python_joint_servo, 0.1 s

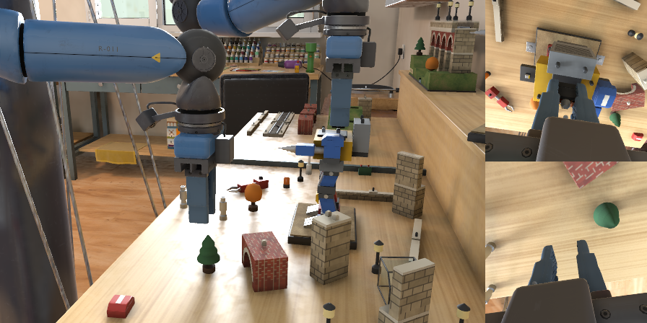R joints -28 -22 108 0 -87 28, 270 -117 867, 0 0 -100, 0 -100 0, 27. L joints -29 14 94 0 -108 29, 462 1 993, 0 0 -100, 0 -100 0, 19. Torso joints 832. Base. Camera 461 -747 1138, -19 94 -29, 98 20 0
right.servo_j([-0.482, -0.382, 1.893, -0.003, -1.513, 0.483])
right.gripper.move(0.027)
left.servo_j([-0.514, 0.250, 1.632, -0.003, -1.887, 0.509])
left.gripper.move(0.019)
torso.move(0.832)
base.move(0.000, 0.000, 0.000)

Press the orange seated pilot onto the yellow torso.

left.servo_j([-0.514, 0.248, 1.615, -0.002, -1.867, 0.509])
left.gripper.move(0.000)
